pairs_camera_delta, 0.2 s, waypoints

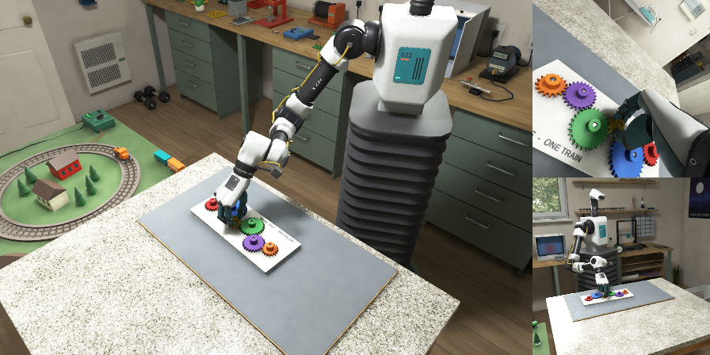R -92 120 1165, 1 78 63, -70 46 -55, 15, tips 15 30 124, 24 59 125, 5 60 125, -10 42 56, -22 42 51. Base. Camera 869, -2 -78 -62

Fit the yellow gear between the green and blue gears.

position x=+0 y=-1 z=+0 grip=+4 thumb thumb_x=+0 thumb_y=-3 thumb_z=+0 index index_x=+0 index_y=+3 index_z=+0 middle middle_x=+0 middle_y=+3 middle_z=+0 ring ring_x=+0 ring_y=+0 ring_z=+0 little little_x=+1 little_y=-1 little_z=+1 | base forward=+0 left=+0 turn_left=+0.0
